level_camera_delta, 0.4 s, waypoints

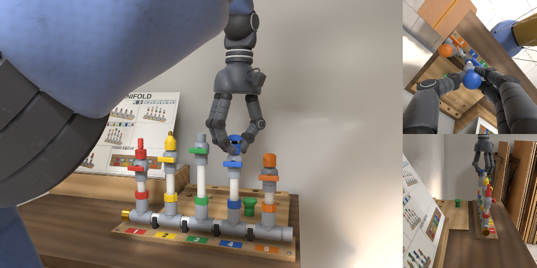R 76 119 688, -4 100 -4, -91 -5 -41, 13, tips 0 -18 175, 15 18 178, -15 15 176. Camera 1168, 0 14 99, 100 1 0

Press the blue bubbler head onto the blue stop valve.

R501499501500500500488t500536479i500467484m500473487
